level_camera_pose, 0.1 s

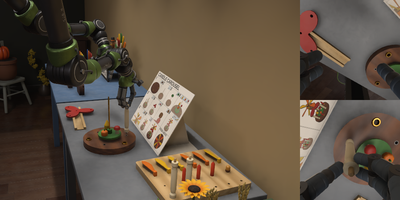R -86 505 1434, 0 100 0, -54 0 -84, 13, tips 0 -16 145, 12 14 146, -12 14 147. L -221 436 1674, -6 99 -12, 79 -3 -61, 75, tips 0 47 145, 12 -46 147, -12 -45 147. Base. Camera 685, 1 32 95, 100 -3 0
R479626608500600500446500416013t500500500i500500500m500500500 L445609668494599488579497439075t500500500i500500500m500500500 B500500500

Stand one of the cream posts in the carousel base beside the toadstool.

R479628608499600500446499416000t500510496i500492497m500491497 L445609668494599488579497439076t500501500
